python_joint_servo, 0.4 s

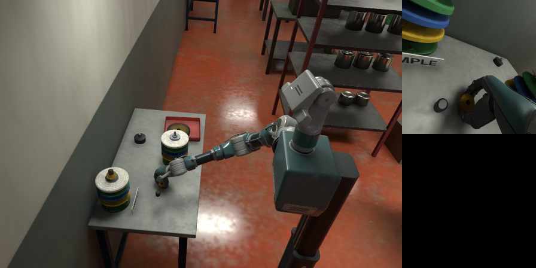R joints 26 36 -44 74 7 -61 76, 577 -303 15, 1 -1 -100, 79 -61 1, 34, tips 15 22 124, 24 71 125, 6 71 125, -10 40 64, -21 39 58. Torso joints 856. Base. Camera 315 764 1246, 6 -78 -63, -99 -13 6
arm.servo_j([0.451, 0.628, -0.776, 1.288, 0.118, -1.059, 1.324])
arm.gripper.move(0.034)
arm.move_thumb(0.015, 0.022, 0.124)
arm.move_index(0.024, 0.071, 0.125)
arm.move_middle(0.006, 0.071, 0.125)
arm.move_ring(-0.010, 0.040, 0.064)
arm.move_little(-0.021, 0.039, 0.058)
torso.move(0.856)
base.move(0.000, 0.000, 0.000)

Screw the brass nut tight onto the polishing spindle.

arm.servo_j([0.466, 0.698, -0.796, 1.392, 0.188, -1.088, 1.276])
arm.gripper.move(0.018)
arm.move_thumb(0.018, 0.046, 0.117)
arm.move_index(0.022, 0.057, 0.122)
arm.move_middle(0.006, 0.058, 0.121)
arm.move_ring(-0.010, 0.040, 0.061)
arm.move_little(-0.020, 0.040, 0.055)
